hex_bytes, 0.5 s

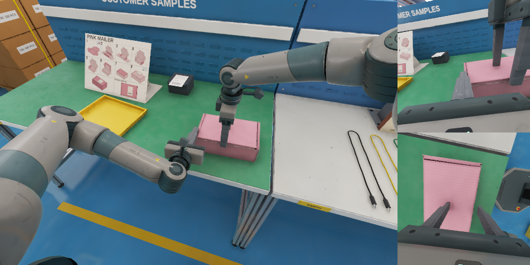R 104 523 505, 0 100 1, -26 1 -97, 85. L -12 527 531, 24 22 95, 97 0 -25, 0. Base. Head 14 45. Camera 615, 0 71 70, 100 0 0

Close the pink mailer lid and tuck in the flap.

7FC8068498008008005618038017FA800800800FFF800800800800800
